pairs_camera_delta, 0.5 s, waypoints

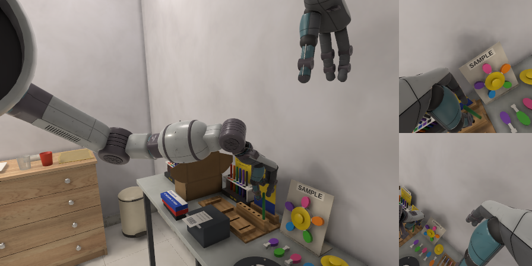R 253 -123 496, 4 98 21, 76 -17 63, 119, tips 21 -14 152, 30 130 154, 6 130 155. L 224 211 836, 4 98 21, -87 14 -48, 11, tips 21 -36 153, 23 -81 155, 9 -54 93. Base. Camera 542, -4 -98 -21

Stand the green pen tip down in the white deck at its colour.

R: position x=+1 y=+0 z=+1 rotation rx=+0.0 ry=+0.0 rz=+0.1 | L: position x=+0 y=+8 z=+2 rotation rx=-0.1 ry=+0.1 rz=-0.3 grip=-1 thumb thumb_x=+0 thumb_y=+0 thumb_z=+0 index index_x=+0 index_y=+0 index_z=-1 middle middle_x=+0 middle_y=+0 middle_z=-1 | base forward=+0 left=+0 turn_left=+0.0
